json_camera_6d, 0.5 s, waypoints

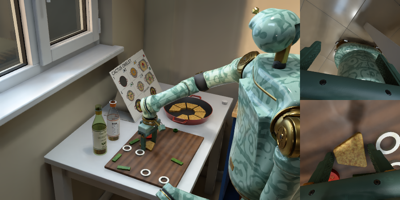R -6 206 1499, -4 89 46, -61 34 -71, 67. L 55 496 1118, -4 89 46, 4 -46 89, 110. Base. Camera 1662, 4 -89 -46
{"right": {"position": [-0.006, 0.206, 1.499], "rotation": [0.788, 0.312, -0.531, -0.615, 0.343, -0.710], "gripper": 0.067}, "left": {"position": [0.055, 0.496, 1.118], "rotation": [-0.999, -0.050, 0.014, 0.036, -0.460, 0.887], "gripper": 0.110}, "base": [0.000, 0.000, 0.000]}

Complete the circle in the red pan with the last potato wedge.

{"right": {"position": [-0.006, 0.206, 1.498], "rotation": [0.788, 0.311, -0.532, -0.615, 0.351, -0.706], "gripper": 0.052}, "left": {"position": [0.055, 0.496, 1.118], "rotation": [-0.999, -0.051, 0.014, 0.036, -0.459, 0.888], "gripper": 0.110}, "base": [0.000, 0.000, 0.000]}
